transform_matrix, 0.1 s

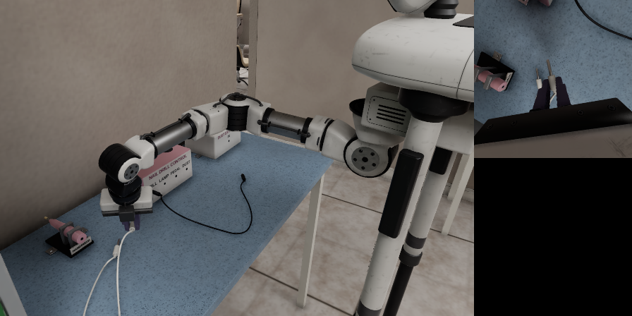R 636 426 81, 26 -14 -95, -60 -80 -5, 13. Base. Camera -17 759 648, 59 -65 -48, -74 -67 0
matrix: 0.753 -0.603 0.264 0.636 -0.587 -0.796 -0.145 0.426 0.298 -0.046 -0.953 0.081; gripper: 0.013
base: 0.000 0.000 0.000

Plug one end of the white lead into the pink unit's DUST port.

matrix: 0.834 -0.480 0.273 0.646 -0.512 -0.857 0.055 0.376 0.208 -0.185 -0.961 0.113; gripper: 0.000
